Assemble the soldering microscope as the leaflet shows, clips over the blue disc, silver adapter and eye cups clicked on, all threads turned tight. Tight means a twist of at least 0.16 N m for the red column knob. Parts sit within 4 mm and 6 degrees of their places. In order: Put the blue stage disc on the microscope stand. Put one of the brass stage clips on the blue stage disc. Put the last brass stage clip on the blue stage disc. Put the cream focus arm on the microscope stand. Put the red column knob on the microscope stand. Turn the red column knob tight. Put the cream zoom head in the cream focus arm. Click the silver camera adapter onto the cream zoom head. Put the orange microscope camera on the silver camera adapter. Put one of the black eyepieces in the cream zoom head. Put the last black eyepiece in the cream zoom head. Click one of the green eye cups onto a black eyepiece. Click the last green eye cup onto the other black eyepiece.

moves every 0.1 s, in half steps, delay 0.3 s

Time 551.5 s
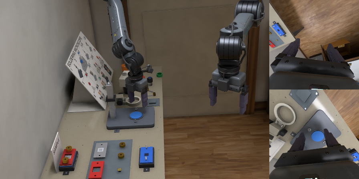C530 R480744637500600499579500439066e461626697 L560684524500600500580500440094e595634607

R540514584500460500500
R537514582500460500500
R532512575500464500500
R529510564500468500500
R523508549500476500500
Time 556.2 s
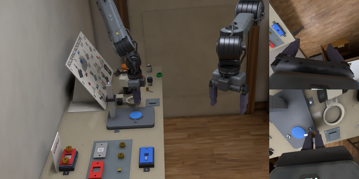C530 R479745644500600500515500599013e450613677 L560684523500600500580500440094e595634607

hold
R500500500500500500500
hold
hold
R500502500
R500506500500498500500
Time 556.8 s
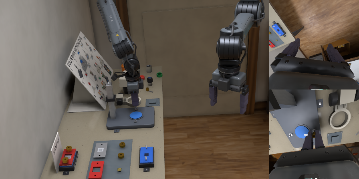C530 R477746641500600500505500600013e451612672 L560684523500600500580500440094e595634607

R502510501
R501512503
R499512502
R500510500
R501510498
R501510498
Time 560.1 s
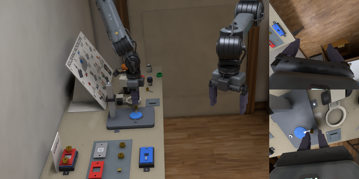C530 R477743644499600500522500598028e449612677 L560684523500600500580500440094e595634607

R510500540498572503500e502514554
R513502539497570505500
R510502540497570505500
R511504538495572504500
R508506539494572506500
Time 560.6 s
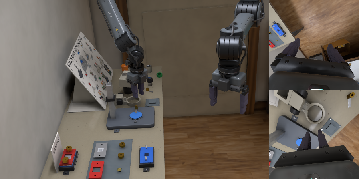C530 R481742654495600502579503562028e448616691 L560684523500600500580500440094e595634607

R511506538496570507500e516512545
R511506538494570506500e516510541
R509506537494570506500
R510506540494570506500
R513506539492570507500
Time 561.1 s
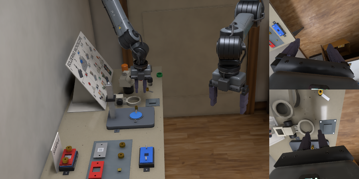C530 R483743665491600503600509498028e452619706 L560684524500600500580500440094e595634607

R511506538492570507500
R508506539492568507500e522504542
R509506537492568507500e523504538
R512506536491568509500e526504540
R511506538491568509500e528504541
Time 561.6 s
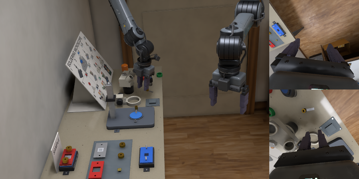C530 R486745676487599504576512436028e458622719 L561684524500600500580500440094e595634607

R511506538489568508500e529502539
R509506537489566508500e530500537
R509506533490560506500e528502532
R508504527490552506500
R505502519493538505500
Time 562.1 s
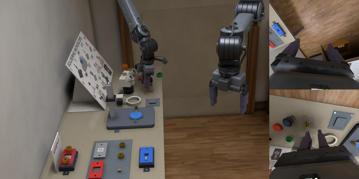C530 R489747686483598505520509402028e465622730 L560684523500600500580500440094e595634607

R506502515495526504500
R502502508496514503500
R502502505499506502500
hold
hold
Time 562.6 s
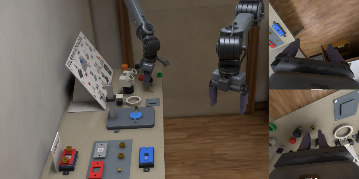C530 R491748693481598506476501403028e471623737 L560684524500600500580500440094e595634607

R500500500500500500500
hold
R500502500
R500518500500502500500
R498534499
R501538498
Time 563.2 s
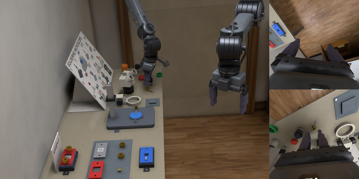C530 R491748694480598506473500404028e472623737 L560684523500600500580500440094e595634607

R501532498
R500524500
R500516500
R500510500
hold
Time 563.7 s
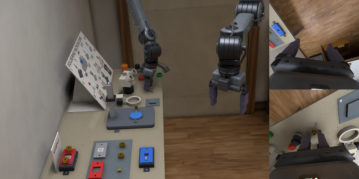C530 R491756693480598506472500404028e476626733 L561684523500600500580500440094e595634607

hold
R500500500
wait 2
R502500501500500500472
hold
R500500500
Re493500496
hold
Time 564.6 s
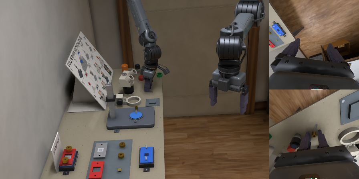C530 R491758693480598506472500404028e478628732 L560684523500600500580500440094e595634607

hold
R501494498
R499464490500492500500
R494436478500482500500
R485440453500462500500
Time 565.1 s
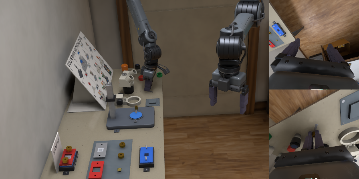C530 R491758693480598506472500404012e477628731 L560684523500600500580500440094e595635607

R483460427500442500500e449488467
R484472413500432500500
R481474414500430500500
R482476417500432500500
R483478415500432500500e462492449
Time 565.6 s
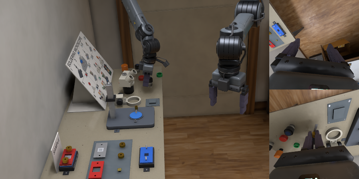C530 R489746684479598500500500400012e467623732 L560684524500600500580500440094e595634607

R484484413501432498500e465492444
R483488415501432498500e470492442
R485494416500432500500e477494439
R485500416500432500500e481496435
R485508416500432500500e488496427
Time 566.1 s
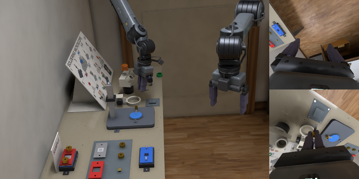C530 R484740660483598487561500421012e456621718 L560684523500600500580500440094e595634607

R485512416500432500500e494496421
R487516417500432500500e501496416
R487516417500434500500e507496413
R487514424500440500500
R488514436500448500500
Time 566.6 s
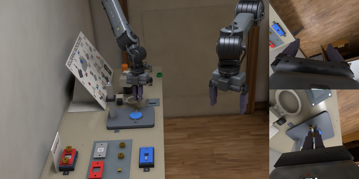C530 R480741637494598480597501475012e452620699 L560684523500600500580500440094e595634607

R491510454500460500500
R494506469500474500500
R497504485502484501500
R499502490500492500500
R498500495500498500500
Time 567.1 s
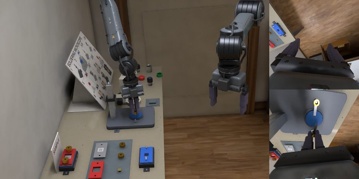C530 R477745619505598479597501524012e456619678 L560684523500600500580500440094e595634607

R500500500
hold
hold
hold
R500504500
R500508500
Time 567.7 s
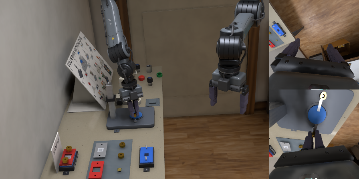C530 R476745615507598480594501535012e458618675 L560684523500600500580500440094e595634607

R502510501
R500510500
R500510500
R498510499
R500510500
R500510500
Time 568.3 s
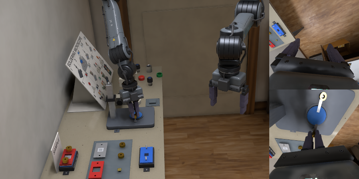C530 R476747616507598480594500535012e460619674 L560684523500600500580500440094e595634607

R501510503
R500510500
R500510500
R500510500
R500510500
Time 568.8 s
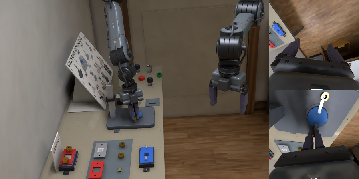C530 R476750616507598480594500534012e462621673 L560684523500600500580500440094e595634607

R500510500
R501500498
hold
hold
hold
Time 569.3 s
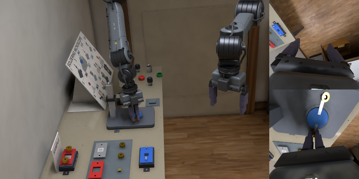C530 R476752616507598480594500535012e465622672 L560684524500600500580500440094e595634607

hold
hold
R500500500500500500510
hold
hold
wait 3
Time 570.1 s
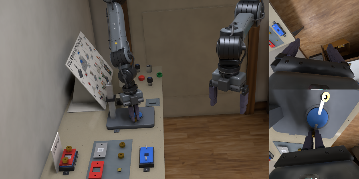C530 R476752616507598481594501534018e464622672 L560684523500600500580500440094e595634607

R499464513500492500535
R498428529501482503500
R489426558503468506500
R493444583506454506500
R487460598508444507500e436450540
R473470602507440508500e445450533
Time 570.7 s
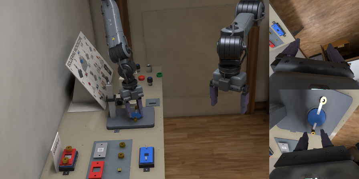C530 R476744618507598481592501540051e455617677 L561684523500600500580500440094e595634607

R457486595507440508500
R445504591509440509500
R435516580507442508500
R427524574508446507500
R431524567508452507500
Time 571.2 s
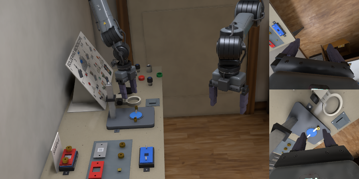C530 R470734643506599490560504580057e438605689 L560684523500600500580500440094e595634607

R442520555505458507500
R456516542503468504500e498502515
R468512528503478504500
R482508520501486503500
R492504507e501502507
